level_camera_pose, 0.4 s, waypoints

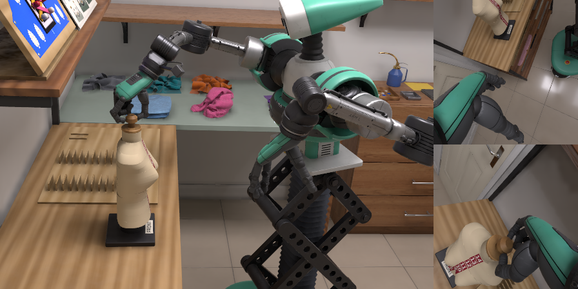R -202 561 1359, -5 100 7, -82 0 -57, 17, tips 17 24 106, 17 69 108, 6 44 74, -10 40 66, -22 39 60. L 181 548 1010, 31 93 -18, 80 -36 -48, 96, tips 15 12 123, 21 -106 124, 4 -106 125, -13 -107 122, -28 -104 102. Base. Camera 910, 2 41 91, 100 -6 0
R449640590495600507418500443017t500500500i500500500m500500500r500500500l500500500 L545637502531593482580464452096t500500500i500500500m500500500r500500500l500500500 B500500500

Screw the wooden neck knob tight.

R449641590495600507418500443017l500499500
